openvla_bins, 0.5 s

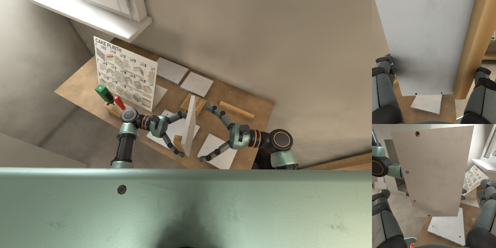R 62 25 529, -98 -14 13, 17 -93 33, 126, tips 0 -93 133, 12 92 135, -12 92 135. L 8 34 583, 96 23 -17, -27 91 -30, 126, tips 0 82 140, 12 -82 142, -12 -82 142. Base. Camera 830, 0 -42 -91

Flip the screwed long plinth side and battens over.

128 128 128 128 128 128 255 128 128 128 128 128 128 128 128 128 128 128 128 128 128 128 255 128 128 128 128 128 128 128 128 128 122 135 128
